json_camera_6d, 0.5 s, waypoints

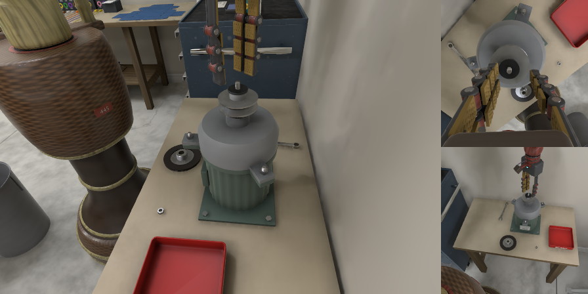R 19 -132 383, 7 75 65, -74 48 -47, 46. Camera 1191, -6 -75 -66
{"arm": {"position": [0.019, -0.132, 0.383], "rotation": [0.667, 0.454, -0.590, -0.742, 0.476, -0.472], "gripper": 0.046}}

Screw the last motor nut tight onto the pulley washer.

{"arm": {"position": [-0.063, -0.102, 0.372], "rotation": [0.937, 0.180, -0.299, -0.343, 0.636, -0.691], "gripper": 0.022}}
